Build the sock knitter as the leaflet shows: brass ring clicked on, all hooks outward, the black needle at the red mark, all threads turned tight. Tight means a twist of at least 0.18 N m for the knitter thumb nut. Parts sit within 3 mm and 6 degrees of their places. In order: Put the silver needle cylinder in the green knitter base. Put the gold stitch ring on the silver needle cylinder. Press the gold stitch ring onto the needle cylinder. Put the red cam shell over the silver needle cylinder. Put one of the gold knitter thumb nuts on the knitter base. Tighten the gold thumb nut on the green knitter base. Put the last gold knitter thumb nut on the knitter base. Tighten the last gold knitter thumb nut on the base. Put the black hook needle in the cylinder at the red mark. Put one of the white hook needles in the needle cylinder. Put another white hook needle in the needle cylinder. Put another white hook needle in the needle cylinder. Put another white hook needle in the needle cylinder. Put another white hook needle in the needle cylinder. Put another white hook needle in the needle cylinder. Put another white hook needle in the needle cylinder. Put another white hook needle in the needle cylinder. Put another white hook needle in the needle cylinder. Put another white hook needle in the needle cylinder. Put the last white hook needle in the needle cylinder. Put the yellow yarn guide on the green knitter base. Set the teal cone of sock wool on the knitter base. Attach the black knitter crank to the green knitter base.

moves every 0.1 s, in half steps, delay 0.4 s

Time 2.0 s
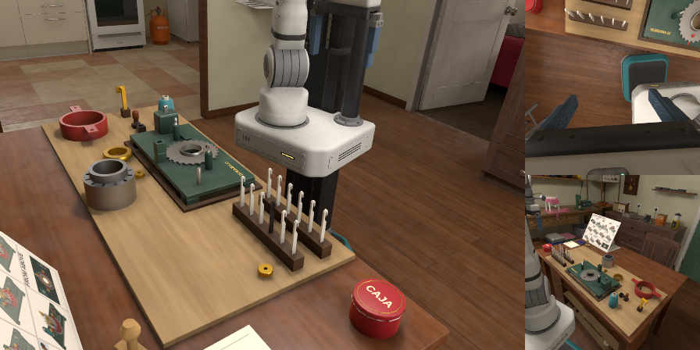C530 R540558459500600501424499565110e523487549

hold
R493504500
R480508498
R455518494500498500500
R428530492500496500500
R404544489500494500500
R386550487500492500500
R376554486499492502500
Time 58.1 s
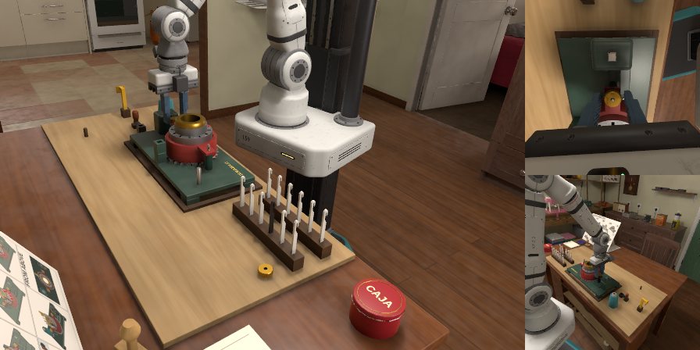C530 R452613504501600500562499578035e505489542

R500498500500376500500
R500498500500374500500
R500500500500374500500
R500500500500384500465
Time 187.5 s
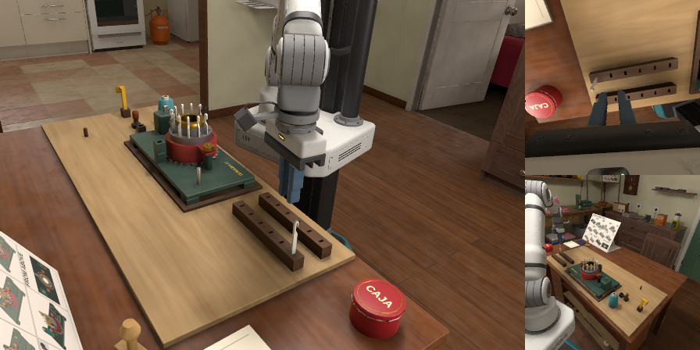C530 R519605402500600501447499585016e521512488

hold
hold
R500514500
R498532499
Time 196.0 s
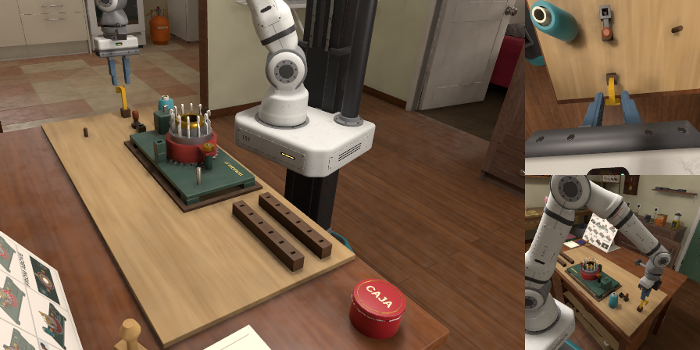C530 R403608557503600496418500443026e477497556

R507516497
R507528497
R504536498
R500532500502500501500
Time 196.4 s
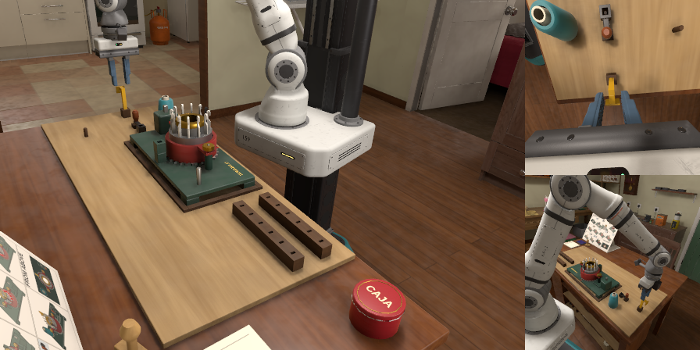C530 R403609557503600496418500443026e478497556

R500524500502500501474
R500512500
hold
R500500500
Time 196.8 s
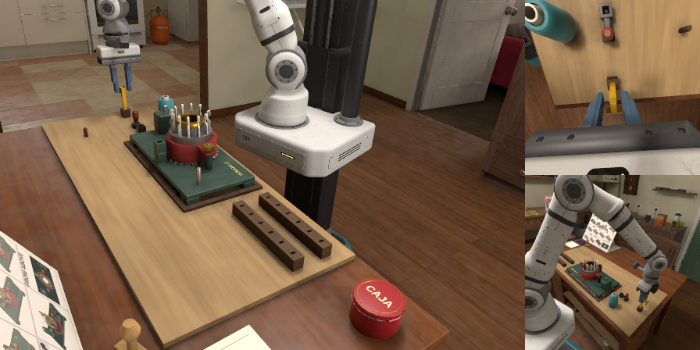C530 R404614557503600496418500443026e476498556

hold
hold
R500498500
R500486500
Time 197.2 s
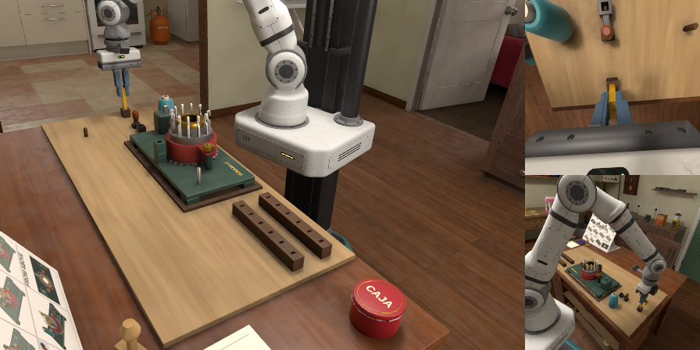C530 R404617557503600497418500443009e474499556

R500474500
R501460498
R503454495500504500500
R512456477501514498500
R523464453501524498500
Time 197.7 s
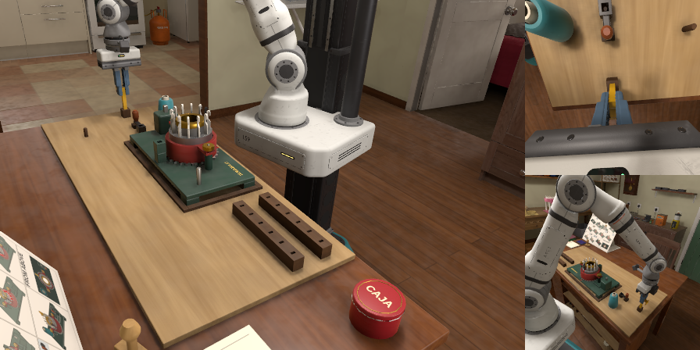C530 R404615557502600497418500443009e474499555

R537470424501538498500
R549470403501552498500
R556470391503560499500
R558472388503562499500
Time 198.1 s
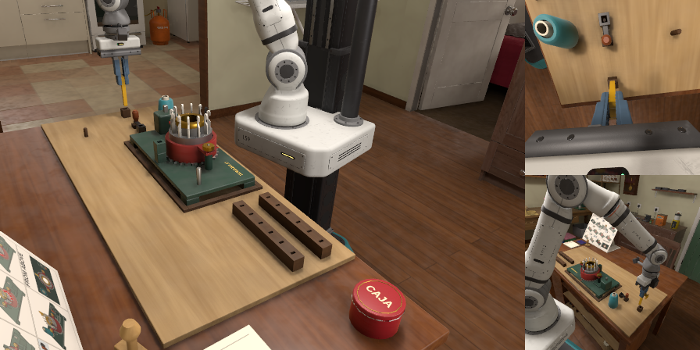C530 R406607554503600497414501449009e480496555

R558472385500562500500
R559472384500562500500
R559472384500562500500
R560474385501562498500
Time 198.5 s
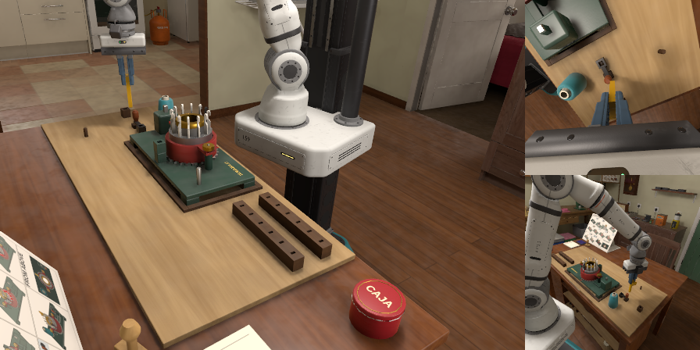C530 R416601534502600499402502483009e490492549

R560472385499562497500
R559472384500562500500
R559474384500562500500
R556476389500560500500
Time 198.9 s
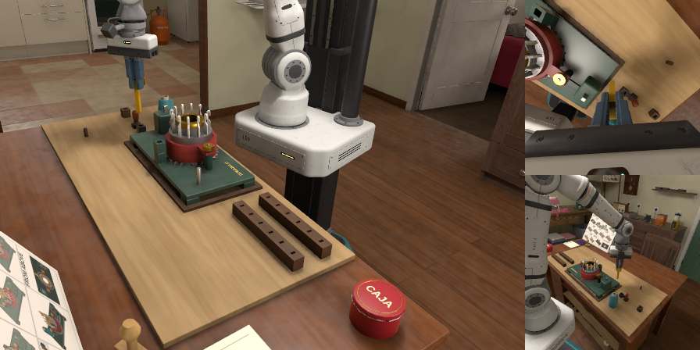C530 R430595509501600500405501531009e501490544

R549484403498552499500
R539494423498542499500
R525514452500526500500
R511528474500514500500
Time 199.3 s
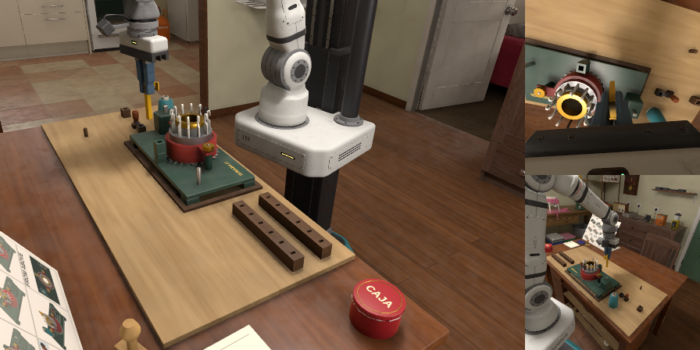C530 R442589486500600501427499568009e505489539

R502534492
R501530498
R500518500
hold
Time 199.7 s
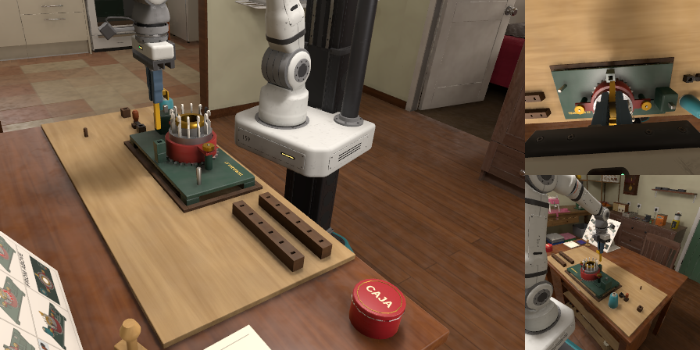C530 R447591475500600501443499582009e504490535

hold
R500502500
R500508500
R502514501
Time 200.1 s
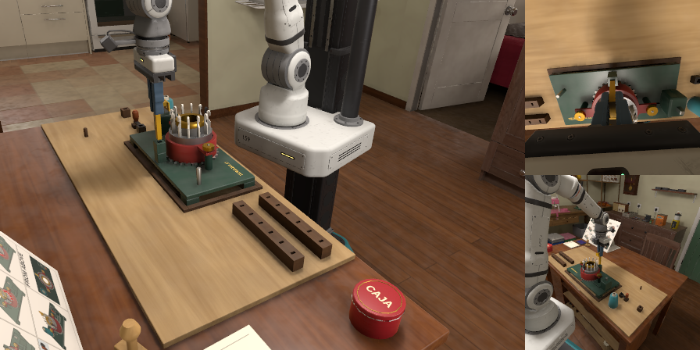C530 R447595475500600501443499582009e502491533

R501516503
R500522500
R500528500
R500526500
R500520500
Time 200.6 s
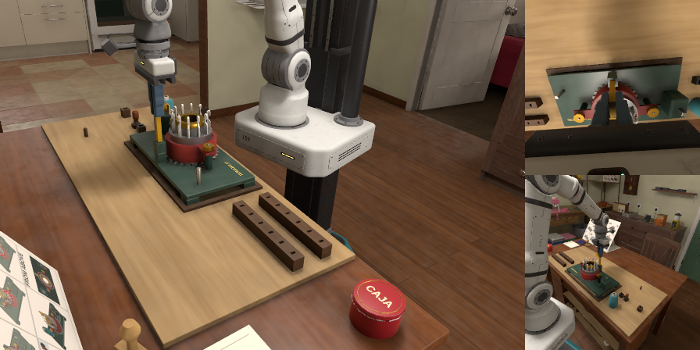C530 R448598475500600501443499582009e502491532

R500510500
R500504500
hold
hold
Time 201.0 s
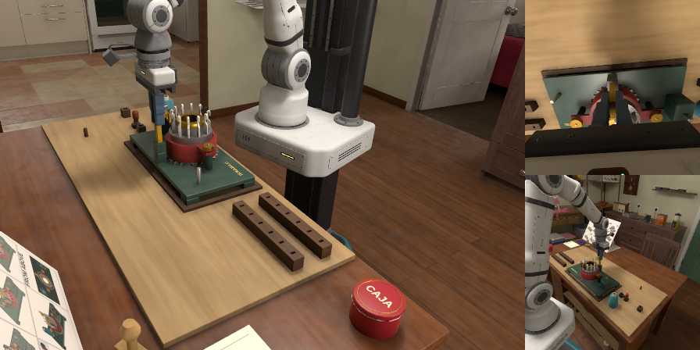C530 R448603475500600501443499582009e500492530

R500500500500500500515
hold
hold
hold
hold
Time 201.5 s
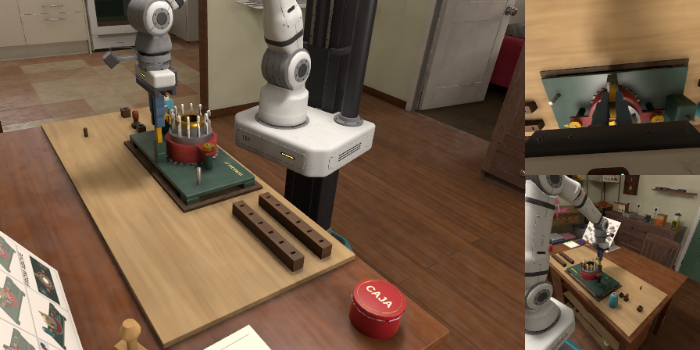C530 R448603475500600501443499582009e500492530

hold
R500494500
R500480500
R501458503
R499430506
R498422522
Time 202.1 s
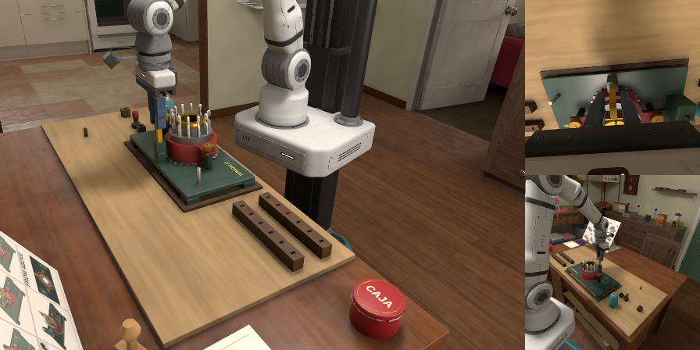C530 R448603475500600501443499582024e500492530

R494432545
R488462577500502500503
R485494603
R483522621500504500510
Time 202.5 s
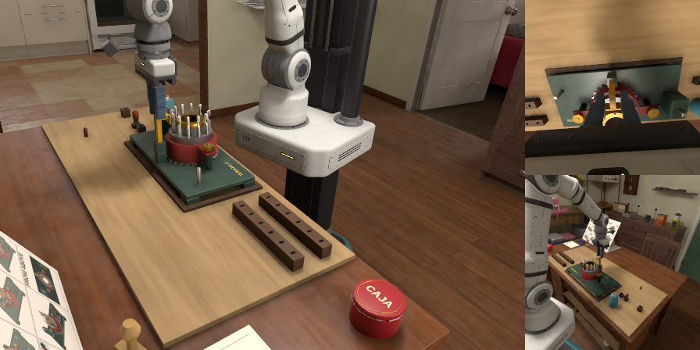C530 R447593475500600501443499582024e504490536

R483540625
R481548624502502501509
R481552624503502499500
R481552624503504499509
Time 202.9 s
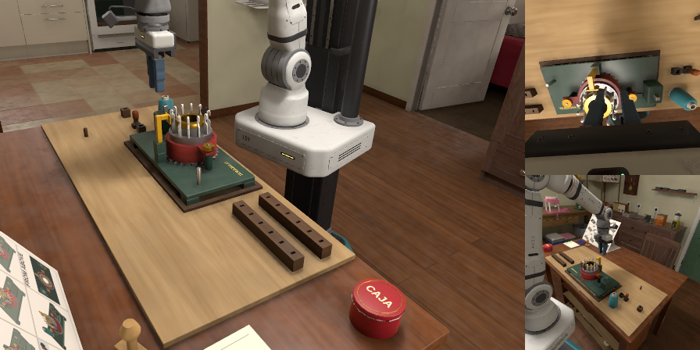C530 R445587492500600500444500583031e510488545

R483552625
R483548616502502501508
R485544606
R487534583502502501500
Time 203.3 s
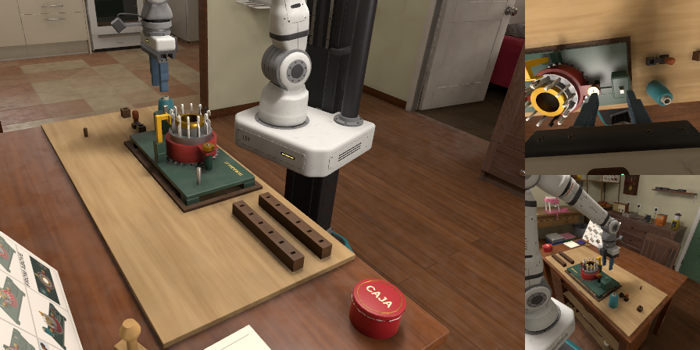C530 R442595514500600500445500584043e512488549

R492524556
R496512530
R497506512
R498502503502500501503
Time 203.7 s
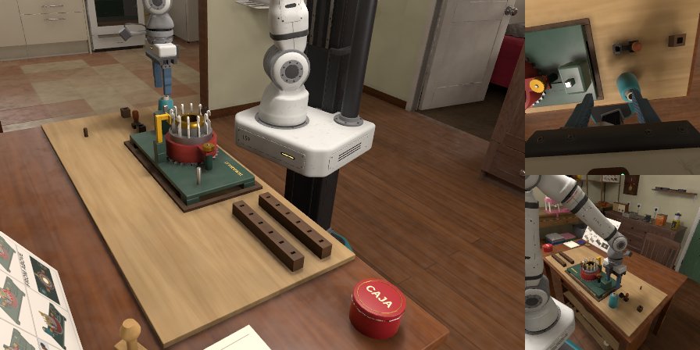C530 R438605537501600500447501585059e508488551

hold
hold
hold
hold
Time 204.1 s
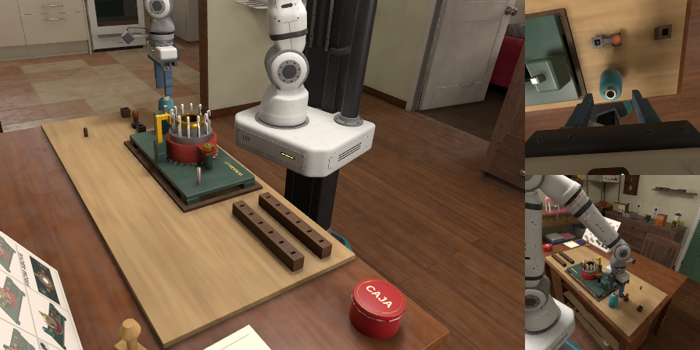C530 R437608545501600500447500585059e506488552

hold
R504510498
R508520495
R505534496
R501542498
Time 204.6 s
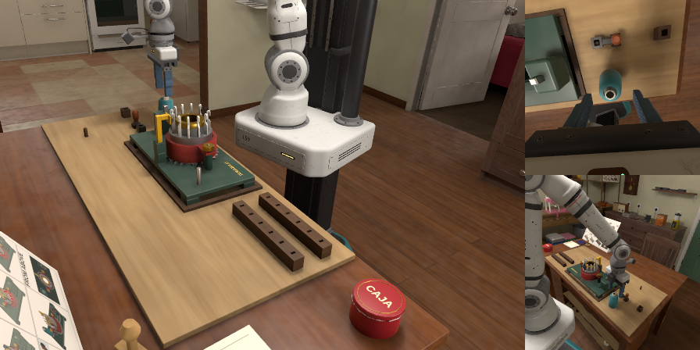C530 R437608545500600501447500585062e506488552

R500540500
R501530498500500500497
R500516500
R500506500
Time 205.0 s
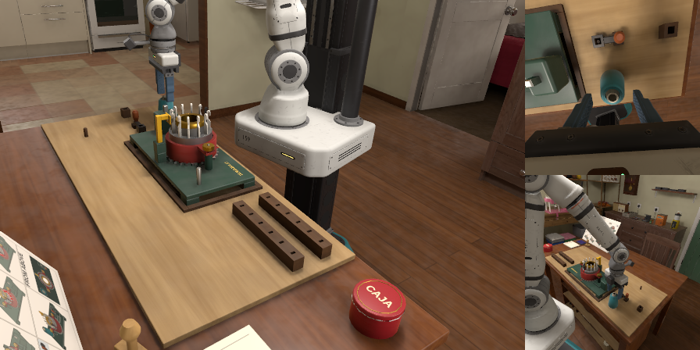C530 R438614544500600501447500585062e501489551

R500500500500500500497
hold
R500500500500500500497
hold
